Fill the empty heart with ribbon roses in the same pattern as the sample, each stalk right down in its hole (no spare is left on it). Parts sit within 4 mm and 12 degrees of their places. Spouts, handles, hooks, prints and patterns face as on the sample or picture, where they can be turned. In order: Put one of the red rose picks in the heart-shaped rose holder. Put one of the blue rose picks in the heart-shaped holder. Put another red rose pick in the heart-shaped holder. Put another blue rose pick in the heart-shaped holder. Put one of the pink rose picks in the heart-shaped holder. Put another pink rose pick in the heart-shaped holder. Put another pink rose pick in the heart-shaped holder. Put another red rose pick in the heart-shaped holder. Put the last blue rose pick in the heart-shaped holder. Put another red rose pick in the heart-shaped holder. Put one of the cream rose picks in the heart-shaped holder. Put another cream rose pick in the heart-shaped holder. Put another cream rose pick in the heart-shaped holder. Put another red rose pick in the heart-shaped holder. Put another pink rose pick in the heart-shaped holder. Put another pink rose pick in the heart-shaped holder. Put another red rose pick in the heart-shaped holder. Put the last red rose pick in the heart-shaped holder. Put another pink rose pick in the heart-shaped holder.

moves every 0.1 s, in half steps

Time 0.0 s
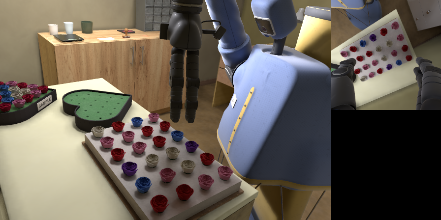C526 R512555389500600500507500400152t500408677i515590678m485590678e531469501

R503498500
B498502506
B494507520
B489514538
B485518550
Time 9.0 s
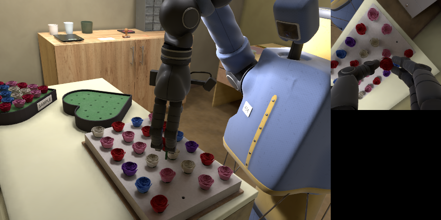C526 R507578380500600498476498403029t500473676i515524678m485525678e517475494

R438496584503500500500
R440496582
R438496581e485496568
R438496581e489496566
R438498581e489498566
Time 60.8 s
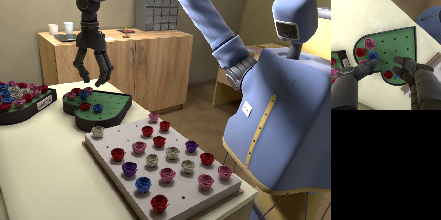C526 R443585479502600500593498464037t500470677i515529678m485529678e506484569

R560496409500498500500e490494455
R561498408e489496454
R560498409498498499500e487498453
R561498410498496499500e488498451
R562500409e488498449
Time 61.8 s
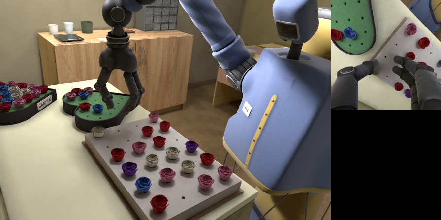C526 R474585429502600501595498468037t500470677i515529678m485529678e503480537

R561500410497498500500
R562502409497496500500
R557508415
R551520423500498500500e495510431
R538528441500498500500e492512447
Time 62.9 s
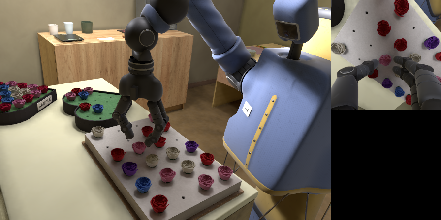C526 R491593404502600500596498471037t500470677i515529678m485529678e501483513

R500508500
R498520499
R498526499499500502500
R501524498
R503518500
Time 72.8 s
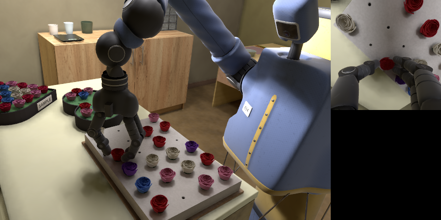C526 R477600394502600499598498481031t500473677i515527678m485526678e498489502

Rt500501500i500501500m500499500
Rt500504498i500498499m500498499
Rt500507497i500495498m500495498
Rt500509497i500493498m500493498e504498495
R503488500
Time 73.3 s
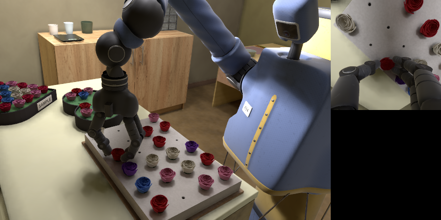C526 R477600394502600499598497481029t500475676i515526678m485526678e498488502

R504474498
R501460498
R500450500
R494440513500496500500
R482436532500494500500
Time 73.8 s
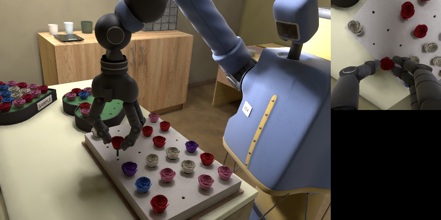C526 R476589395502600499598498482028t500475676i515526678m485525678e503483504

R468444554501492498500e522470539
R456458572503492500500e516476550
R450474583502492501500e507486558
R447488586500492500500e499492561
R447494586502492501500e498494558
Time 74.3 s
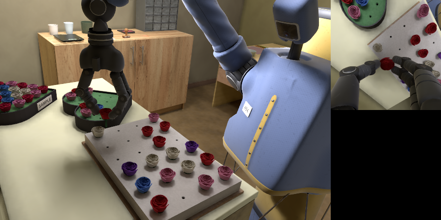C526 R464580415503600499599497490028t500475676i515526678m485525678e506478519

R450498586502492501500e499496554
R450498586502492501500
R447498586502492501500
R447498586502492501500
R450498586502492501500e503498544
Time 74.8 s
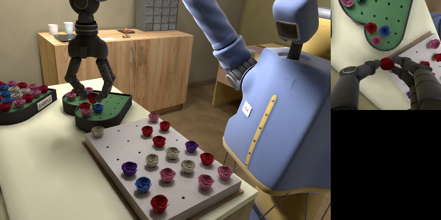C526 R449580439503600499600497498028t500475676i515526678m485525678e506477535

R450496586502492501500e493508546
R450496586502492501500e482520550
R447500586502492501500
R448502584502492501500
R455506577502492501500
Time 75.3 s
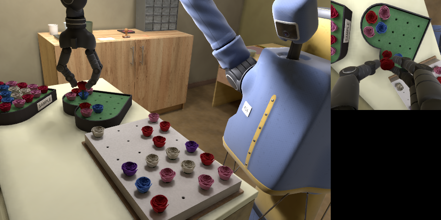C526 R435581463503600499600497506028t500475676i515526678m485525678e505480550

R461512566502492501500
R473518545503492500500
R484520526503492500500
R495512509
hold
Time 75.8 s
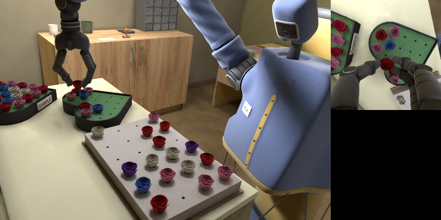C526 R428586474503600500599497512028t500475676i515526678m485525678e503482554

hold
hold
R503516497500500503500
R501532496
R500534497e467534514
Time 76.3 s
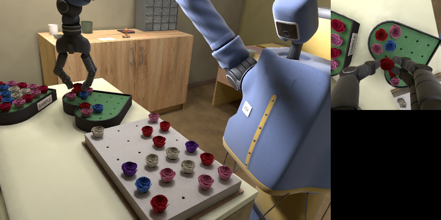C526 R428589474502600501599498512028t500475676i515526678m485525678e502484555

R500526497e468536517
R503524500
R504522498
R503524497
R501526498
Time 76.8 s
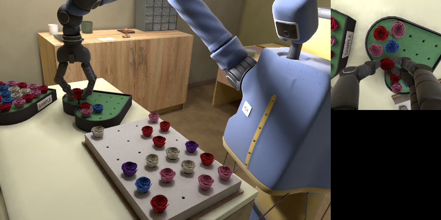C526 R428597474502600501599498512028t500475676i515526678m485525678e496490558

R500522500
R502514501
R503506500
hold
hold
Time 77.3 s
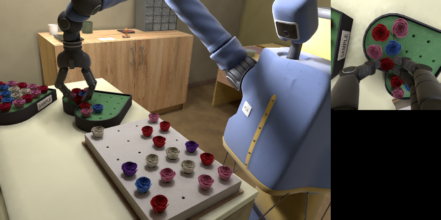C526 R428601474502600501599498512028t500475676i515526678m485525678e495492559

Rt500504499i500497499m500497499
Rt500499500i500499500m500499500
R501496498t500498500i500502500m500502500
Rt500498500i500503500m500503500
Rt500498500i500503500m500503500
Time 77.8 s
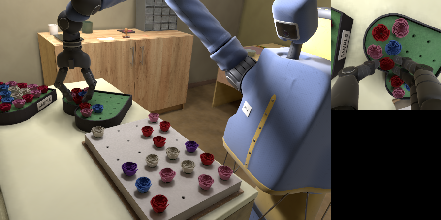C526 R427601474502600500599498512033t500472677i515528678m485528678e495492559

hold
R503492500t500498500i500499500
R503484500i500499500
R504474498
R504462498
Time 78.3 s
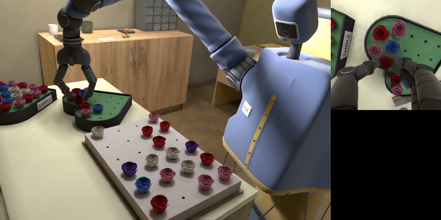C526 R428597474502600500599498512036t500470677i515529678m485529678e496491559

R510448488500498500500
R522440467500496500500e521472471
R537446442500494500500e519472458
R552460421500492500500e510480451
R558478411500492500500e502488447
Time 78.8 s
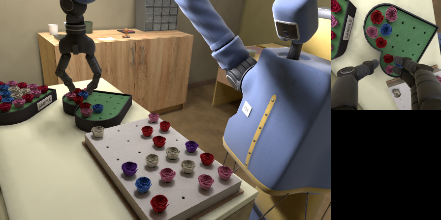C526 R436585460502600500598498517036t500470677i515528678m485529678e501484551

R561492408500494500500e496494448
R562498406500494500500e493498445
R562500406498492499500e493500442
R562498406498492499500
R565496406498494499500
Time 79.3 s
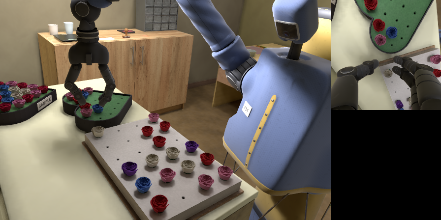C526 R453585435502600501597498524036t500470677i515528678m485529678e501481535

R563498404498494499500
R562498406498492499500e502500432
R562498406500492500500
R562498406500494500500
R562500406498494499500
